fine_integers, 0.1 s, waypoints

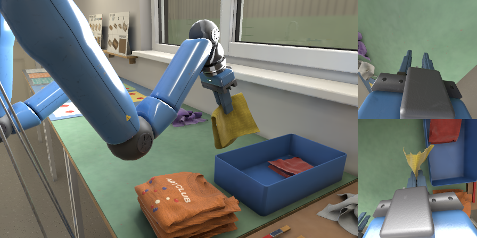R 581 -93 979, 40 1 -92, 0 -100 -1, 6. L 363 281 847, 34 0 -94, -94 0 -34, 30. Base. Camera 41 -688 1209, 51 80 -32, 84 -54 0
58103,-9329,97863,-30637,-18,-6431,642,36254,28128,84666,-20352,20360,-3578,2995,0,0,0

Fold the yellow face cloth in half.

57486,-6569,97863,-30539,10,-6347,403,36212,28114,84632,-20313,20304,-3693,2995,-15,-35,0
